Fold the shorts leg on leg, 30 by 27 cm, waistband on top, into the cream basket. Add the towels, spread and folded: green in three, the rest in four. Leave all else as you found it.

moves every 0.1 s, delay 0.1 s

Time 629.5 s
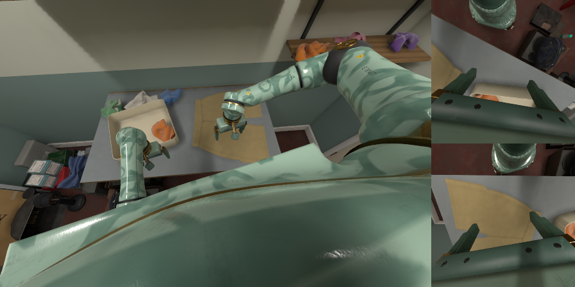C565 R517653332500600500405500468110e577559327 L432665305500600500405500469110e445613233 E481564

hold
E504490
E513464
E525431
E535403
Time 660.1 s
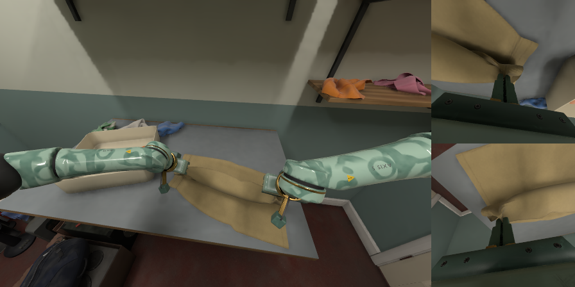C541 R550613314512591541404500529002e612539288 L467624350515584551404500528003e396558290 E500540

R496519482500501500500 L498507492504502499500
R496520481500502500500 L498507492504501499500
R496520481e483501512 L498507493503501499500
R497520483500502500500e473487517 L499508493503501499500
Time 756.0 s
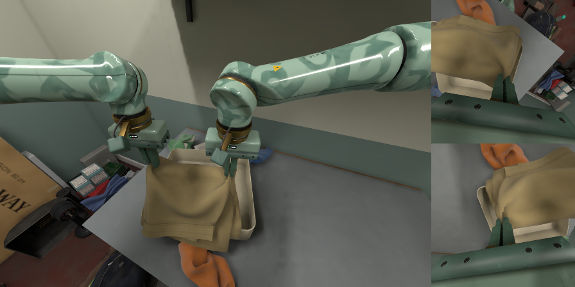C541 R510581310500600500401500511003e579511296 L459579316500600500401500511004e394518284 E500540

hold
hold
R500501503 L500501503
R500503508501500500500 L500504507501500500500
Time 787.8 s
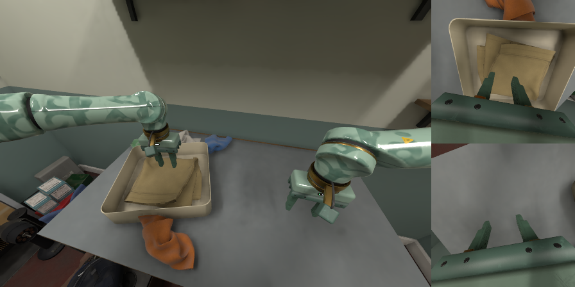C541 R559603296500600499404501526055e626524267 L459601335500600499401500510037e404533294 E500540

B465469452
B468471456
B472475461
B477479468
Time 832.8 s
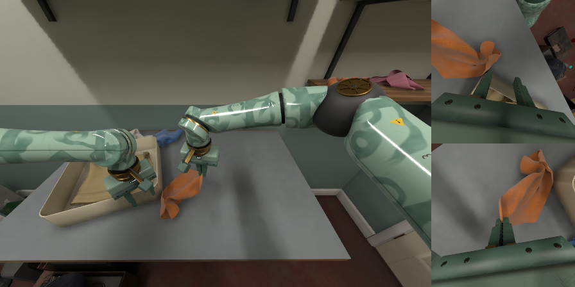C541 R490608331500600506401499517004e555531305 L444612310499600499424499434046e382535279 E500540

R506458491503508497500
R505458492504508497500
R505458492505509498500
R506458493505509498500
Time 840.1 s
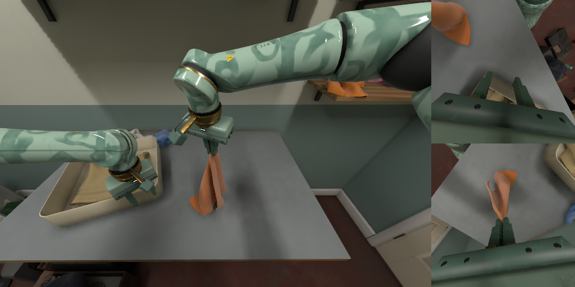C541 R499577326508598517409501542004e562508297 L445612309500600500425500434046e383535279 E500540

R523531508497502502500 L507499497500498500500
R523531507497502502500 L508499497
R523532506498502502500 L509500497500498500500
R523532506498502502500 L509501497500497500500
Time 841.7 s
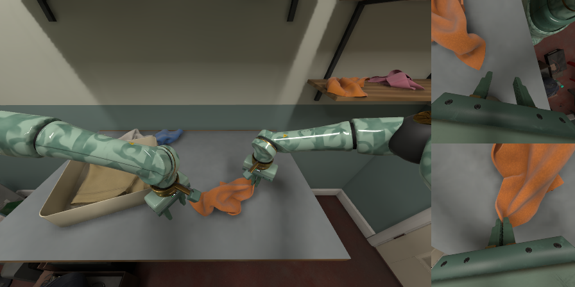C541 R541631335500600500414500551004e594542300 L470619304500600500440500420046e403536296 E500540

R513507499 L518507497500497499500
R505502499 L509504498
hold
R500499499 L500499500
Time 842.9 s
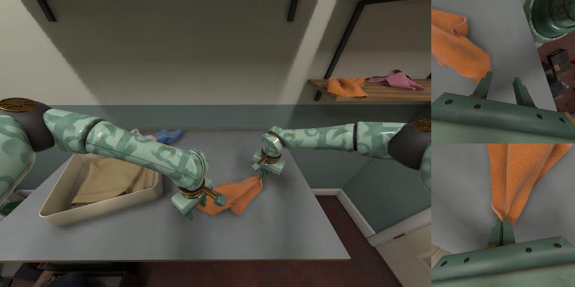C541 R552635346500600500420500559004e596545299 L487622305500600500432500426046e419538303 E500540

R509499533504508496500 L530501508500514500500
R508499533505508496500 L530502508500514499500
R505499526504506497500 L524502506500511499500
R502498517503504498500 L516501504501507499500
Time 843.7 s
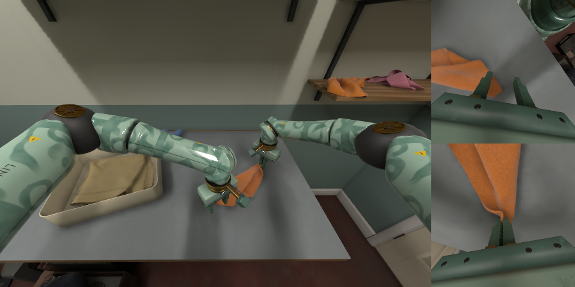C541 R556634364506600506428500570004e585549303 L503624309499600500416500446046e435542306 E500540

hold
hold
R498493498500501500500 L497497500501503500504
R496486495500503501500 L494496500503507501500
R494480493500504501500 L491494499505511502500
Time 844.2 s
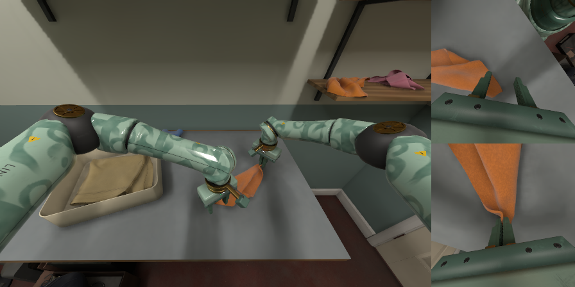C541 R556634363506600506429500570004e585549303 L502623309500600501415500447050e435542306 E500540

R492476491499505501500 L489493499506514502500
R491473491499505501500 L489492500506515502500
R490473491499505501500 L490493499506515503500
R491473491499505501500 L490494500507515503500
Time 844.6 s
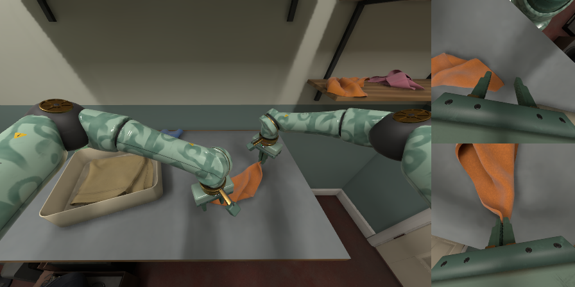C541 R553624360505600505433499574004e588542302 L498621309498600509406501465050e432539305 E500540

R491473491500506502500 L491494501507515502500
R489472491501507503500 L492494500508514501500
R488472491502508503500 L492494501509514500500
R488471492503509504500 L493494502509514499500e486503497
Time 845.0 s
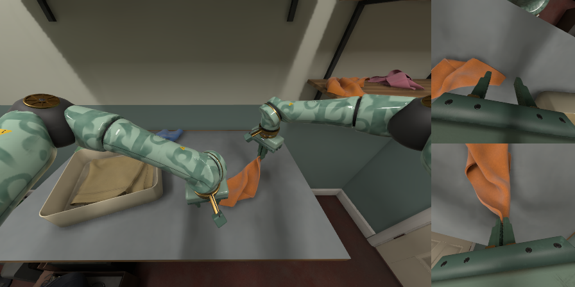C541 R549613357503600505439498579004e590534300 L495618310498598519401501484050e428537305 E500540

R488471492503509504500 L493494502509514499500
R488471492503509504500 L494495501508514500500
R488471492503508504500 L494496501508513500500
R488471492503508504500 L494496502509513499500
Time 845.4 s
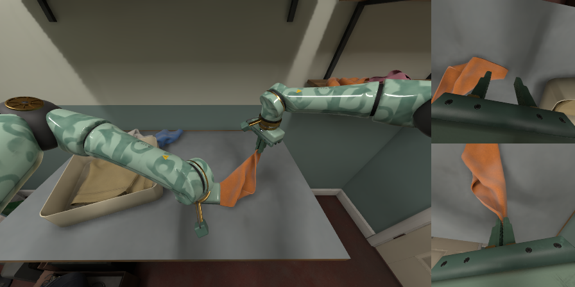C541 R543600353498599510451490587004e593528298 L492616311505594533400502509050e422538303 E500540

R488471493503509504500 L495495502509514499500
R489472493504509503500 L495496502509514499500
R489474492504508503500 L496497503508514498500
R489474493505507502500 L496497503508514497500
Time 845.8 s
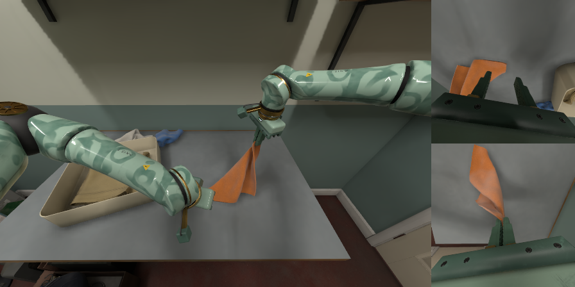C541 R538587350495599516463483592004e595522295 L489614312515589543405501530050e414540301 E500540

R490474493505507502500 L496497502507514496500
R490475493505507502500 L496497501507514495500
R490475493506507501500 L497497502507514495500
R490476493506508501500 L498497502507514495500
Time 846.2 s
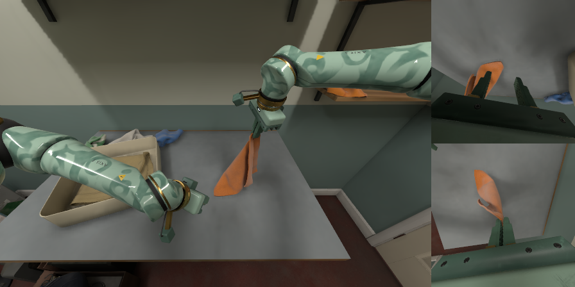C541 R534576347494597524474475593004e596516292 L488613313529583548413502550050e403544297 E500540

R490476493505508502500 L498497502507514495500
R491477494505507502500 L498497502507514495500
R492478494506507501500 L498497502507514495500
R493483495505505501500 L498498501506510496500
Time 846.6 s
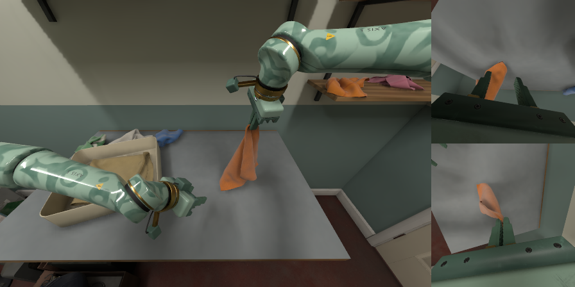C541 R530566345495594533485467593004e594510290 L487612314545575548426502568050e393547290 E500540

R495488496503503501500 L498499501504507497500
R498495498
R500498500500501500500
hold
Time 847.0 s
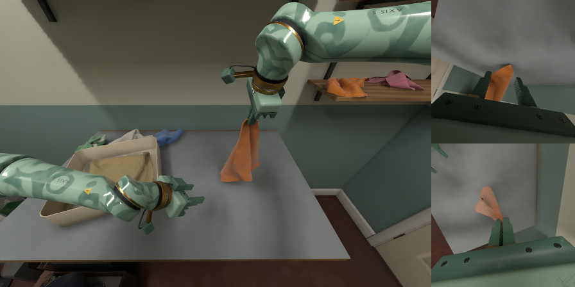C541 R527561343496593538490462592004e593507289 L486612314554570546435500576050e388549285 E500540

hold
hold
hold
hold
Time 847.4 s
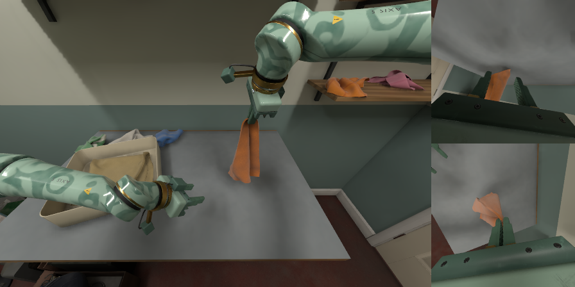C541 R527561343496593537491462592004e593507289 L486612314554570546435500576050e388549285 E500540

hold
hold
hold
hold
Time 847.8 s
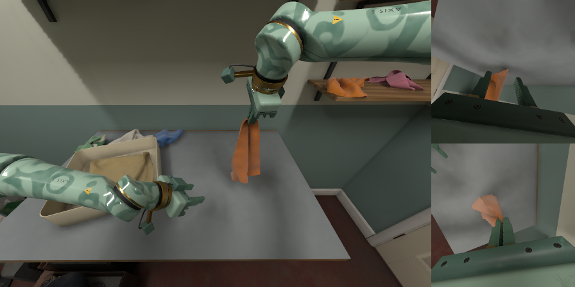C541 R527561343496593537491463592004e593507289 L486612314554570546435500576050e388549285 E500540

hold
hold
hold
hold
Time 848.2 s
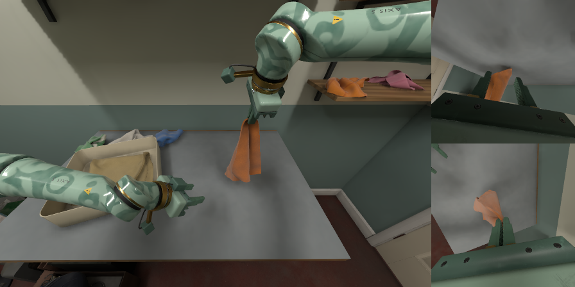C541 R527561343496593537491463592004e593507289 L486612314554570546435500576050e388549285 E500540

hold
hold
hold
hold
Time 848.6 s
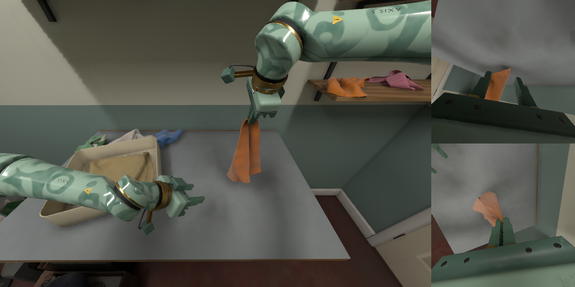C541 R527561343496593537491463592004e593507289 L486612314554570546435500576050e388549285 E500540

hold
hold
hold
hold
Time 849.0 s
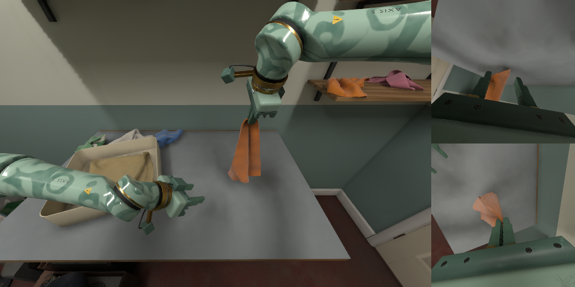C541 R527561343496593537491463592004e593507289 L486612314554570546435500576050e388549285 E500540

hold
hold
hold
hold
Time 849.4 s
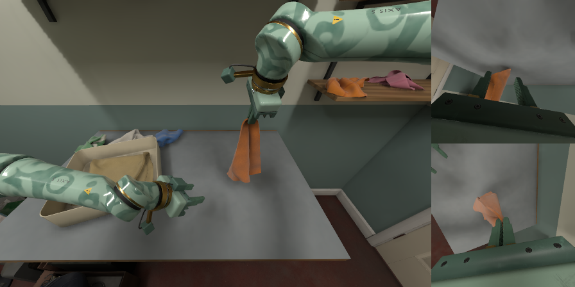C541 R527561343496593537491463592004e593507289 L486612314554570546435500576050e388549285 E500540

hold
hold
hold
hold
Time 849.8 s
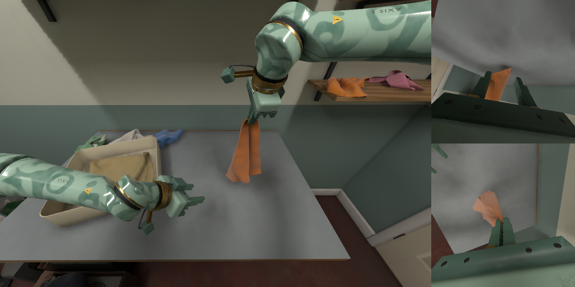C541 R527561343496593537491463592004e593507289 L486612314554570546435500576050e388549285 E500540

hold
hold
hold
hold
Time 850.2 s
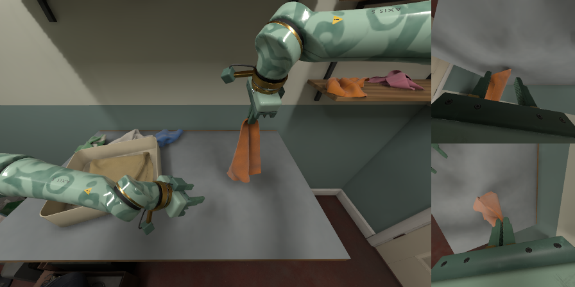C541 R527561343496593537491463592004e593507289 L486612314554570546435500576050e388549285 E500540

hold
hold
hold
hold
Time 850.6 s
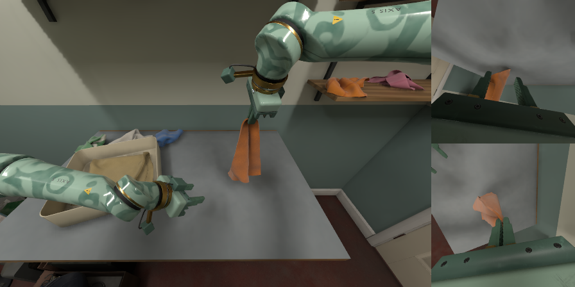C541 R527561343496593537491463592004e593507289 L486612314554570546435500576050e388549285 E500540

hold
hold
hold
hold
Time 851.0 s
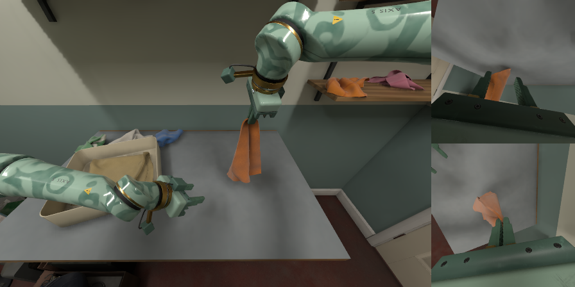C541 R527561343496593537491463592004e593507289 L486612314554570546435500576050e388549285 E500540

hold
hold
R500499499500504501500
R500498499499508503500
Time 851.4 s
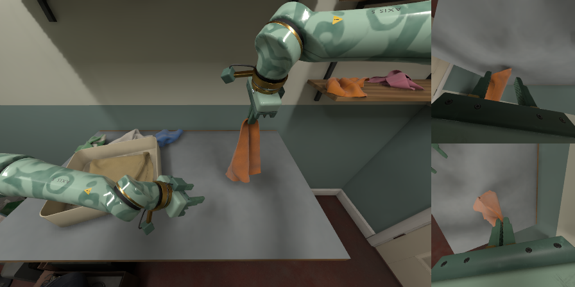C541 R527561343496593537491463592004e593507289 L486612314554570546435500576050e388549285 E500540

R500497498498512504500
R500497498497514505500
R500496499497515505500
R500497499497516505500
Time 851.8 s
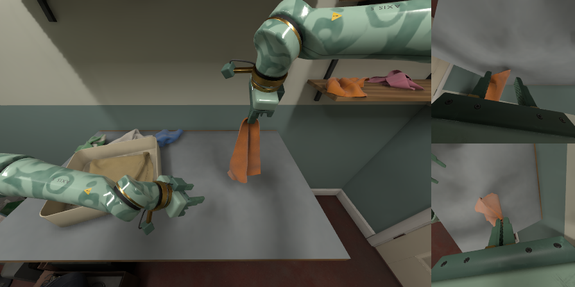C541 R527560343497594535508465594004e592507289 L486612314554570546435500576050e388549285 E500540

R500497498497516505500
R500497498497516505500
R500497498497516505500
R500498497497516505500
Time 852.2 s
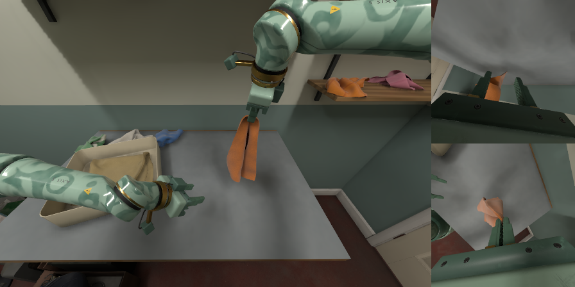C541 R527559342498595531532471590004e591507290 L486612314554570546435500576050e388549285 E500540

R500498498497516505500
R500498498496516505500
R499499498497516504500
R500499497497516503500
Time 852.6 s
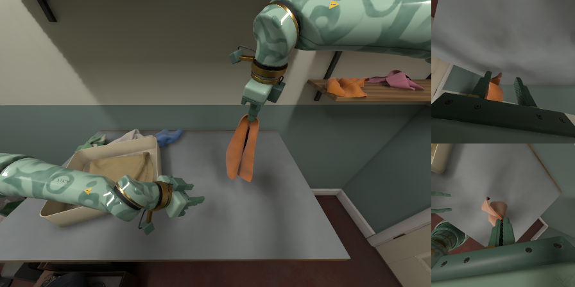C541 R528558342498596526555479581004e591507290 L486612314554570546435500576050e388549285 E500540

R500499497497516503500
R500498497497516503500
R500498497497516503500
R500499497497516503500
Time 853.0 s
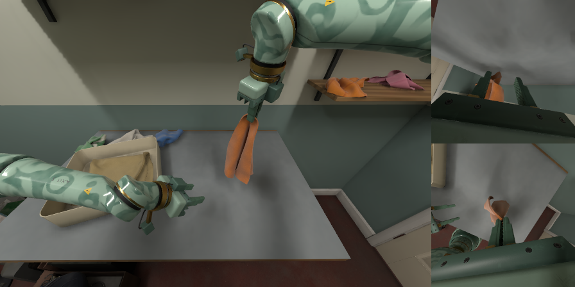C541 R527558341499597522574485566004e589507291 L486612314554570546435500576050e388549285 E500540

R500499497497516503500
R500499497497517503500
R500499497497517503500
R500499497497516503500
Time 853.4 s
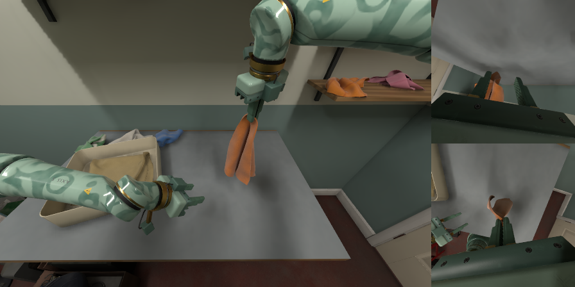C541 R527557340500598518588492546004e588508292 L486612314554570546435500576050e388549285 E500540

R500499497497516503500
R500499497497516503500
R500499497498516503500
R500500497498517502500
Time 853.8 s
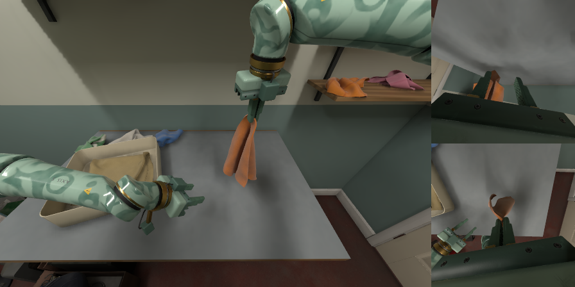C541 R527557339499599514596497526004e588508292 L486612314554570546435500576050e388549285 E500540

R500500497498517502500
R500499497498517501500
R501499497498517501500
R500500497498516501500
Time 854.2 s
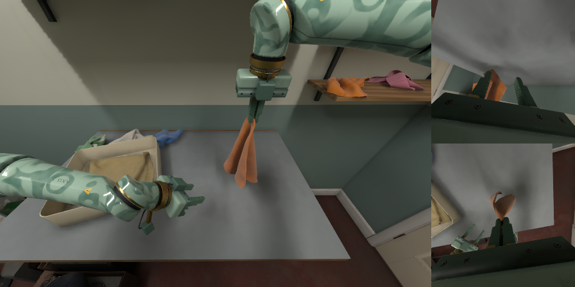C541 R527557338500599510600500498004e587508292 L486612314554570546435500576050e388549285 E500540

R500500497498516501500
R500499497498517501500
R500499497499517502500
R500500497499517502500
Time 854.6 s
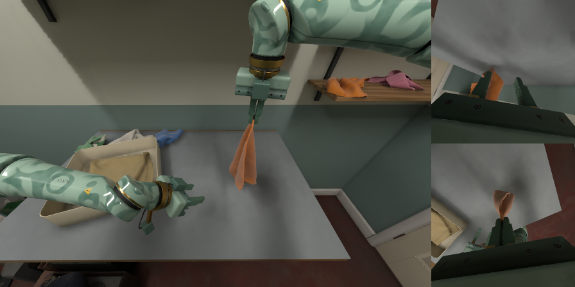C541 R527557337500600507596501474004e587509293 L486612314554570546435500576050e388549285 E500540

R501500497498517501500
R500499497498516501500
R499499497498512501500
R500499498499508501500
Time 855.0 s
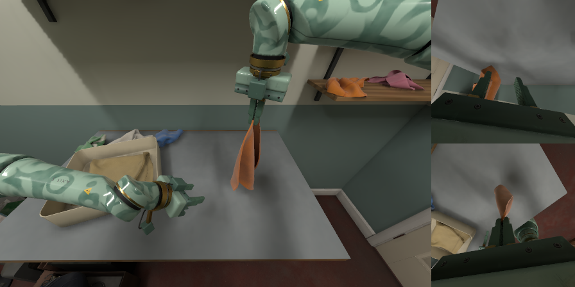C541 R527557335500600505587502450004e587509293 L486612314554570546435500576050e388549285 E500540

R500499499500505500500
hold
R500500499500500500500
hold
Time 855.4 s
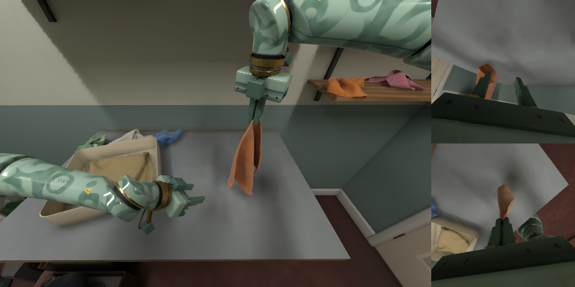C541 R527557335500600504583502444004e587510293 L486612314554570546435500576050e388549285 E500540

hold
R500499500
hold
hold
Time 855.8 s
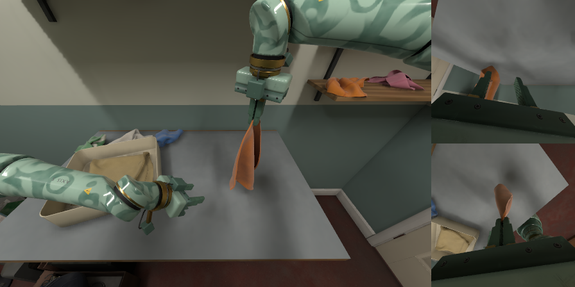C541 R527557335500600504583503444004e587510293 L486612314554570546435500576050e388549285 E500540

hold
hold
hold
hold
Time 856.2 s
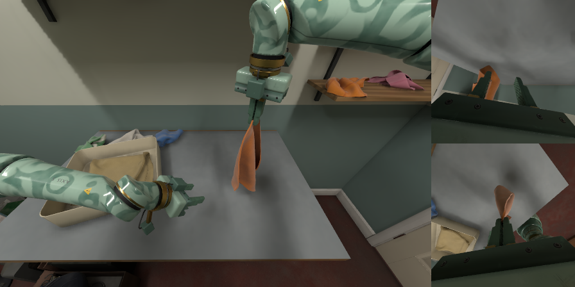C541 R527557335500600504583502444004e587510293 L486612314554570546435500576050e388549285 E500540

hold
hold
hold
hold
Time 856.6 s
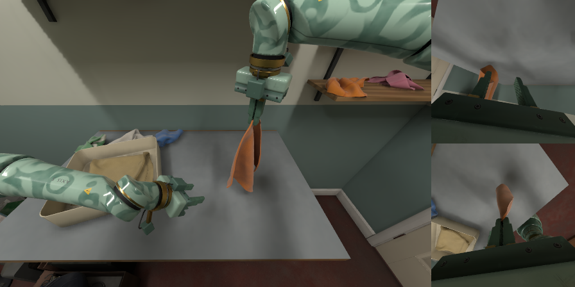C541 R527557335500600504583502444004e587510293 L486612314554570546435500576050e388549285 E500540

hold
hold
hold
hold
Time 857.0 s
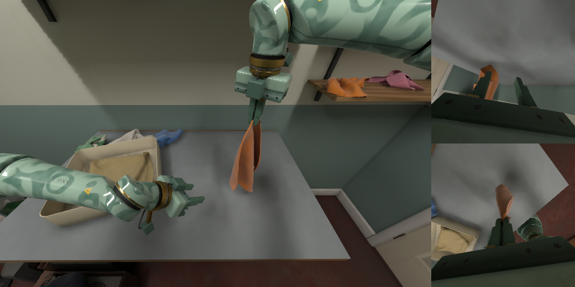C541 R527557335500600504583502444004e587510293 L486612314554570546435500576050e388549285 E500540

hold
hold
hold
hold
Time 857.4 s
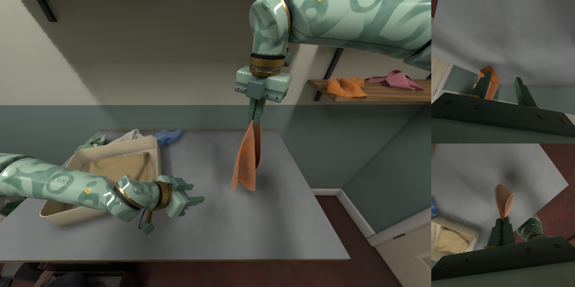C541 R527557335500600504583502444004e587510293 L486612314554570546435500576050e388549285 E500540

hold
hold
hold
hold
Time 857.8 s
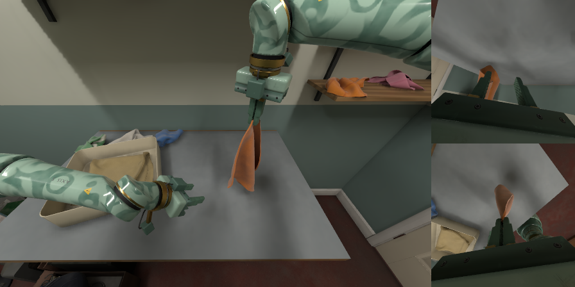C541 R527557335500600504583502444004e587510293 L486612314554570546435500576050e388549285 E500540

hold
hold
hold
hold
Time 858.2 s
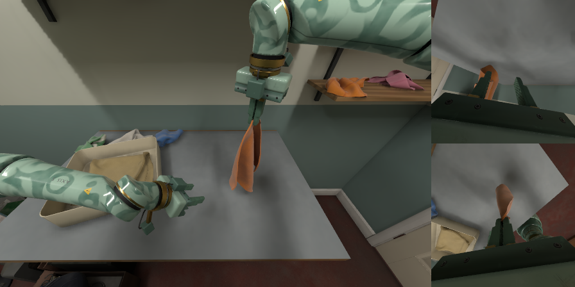C541 R527557335500600504583502444004e587510293 L486612314554570546435500576050e388549285 E500540

hold
hold
hold
hold
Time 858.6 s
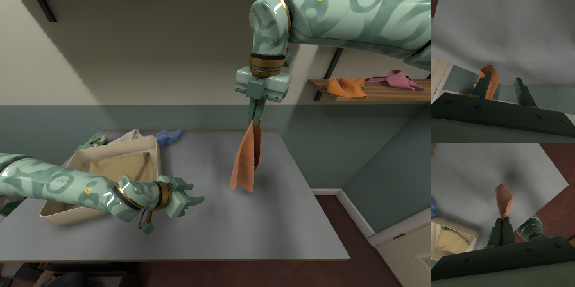C541 R527557335500600504583502444004e587510293 L486612314554570546435500576050e388549285 E500540

hold
hold
hold
hold
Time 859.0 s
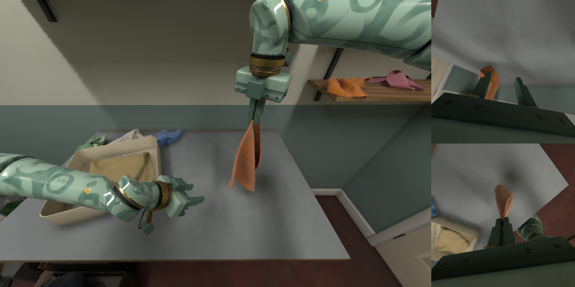C541 R527557335500600504583502444004e587510293 L486612314554570546435500576050e388549285 E500540

hold
hold
hold
hold
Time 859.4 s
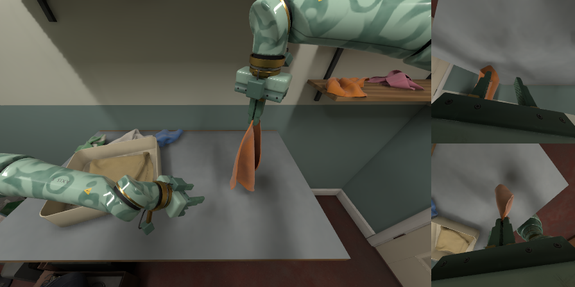C541 R527557335500600504583502444004e587510293 L486612314554570546435500576050e388549285 E500540

hold
hold
hold
hold
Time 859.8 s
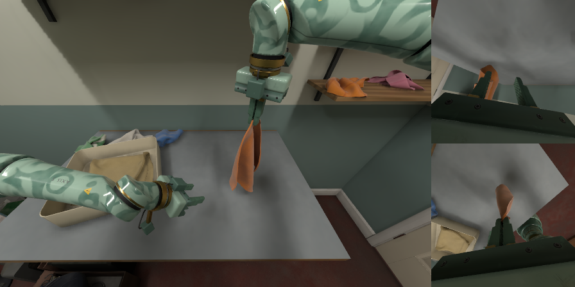C541 R527557335500600504583502444004e587510293 L486612314554570546435500576050e388549285 E500540

hold
hold
hold
hold
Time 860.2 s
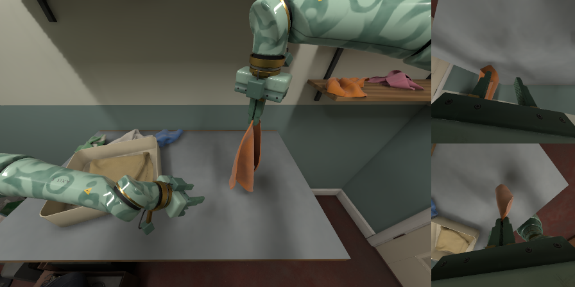C541 R527557335500600504583502444004e587510293 L486612314554570546435500576050e388549285 E500540

hold
hold
hold
hold
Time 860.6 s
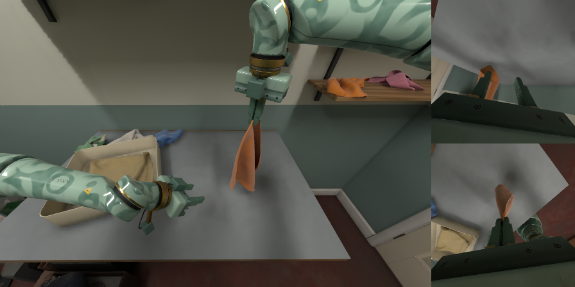C541 R527557335500600504583502444004e587510293 L486612314554570546435500576050e388549285 E500540

hold
hold
L507496496500497500500
L516493493500493500500e520501517
L524492491499490501500
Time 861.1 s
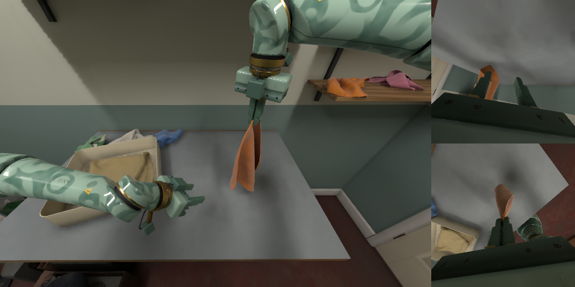C541 R527557335500600504583502444004e587510293 L486612314553570547434500575050e389549286 E500540

L529490491499488501500
L532490493500486501500
L532491495500484500500
L531493499500484500500
